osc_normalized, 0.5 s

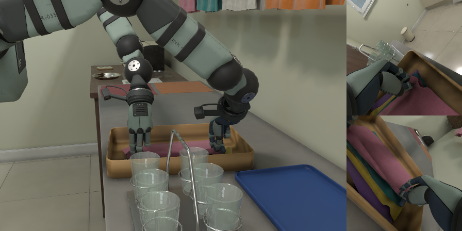R 567 -223 31, 0 -1 -100, 16 99 -1, 0, tips 14 47 101, 19 54 105, 4 27 98, -8 36 47. L 375 -191 33, 0 -1 -100, 17 99 -1, 0, tips 13 -27 104, 20 -37 104, 5 -34 103, -8 -36 47. Base. Camera 245 -889 342, 29 91 -29, 95 -30 0

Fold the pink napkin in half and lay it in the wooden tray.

[-0.003, 0.010, 0.005, 0.000, 0.000, 0.000, 1.00, 0.000, 0.000, 0.000, 0.000, 0.000, 0.000, 0.000, 0.000, 0.000, 0.000, 0.000, 0.000, 0.002, 0.010, 0.001, 0.000, 0.000, 0.000, 1.00, 0.000, 0.000, 0.000, 0.000, 0.000, 0.000, 0.000, 0.000, 0.000, 0.000, 0.000, 0.000, 0.000, 0.000, 0.000]
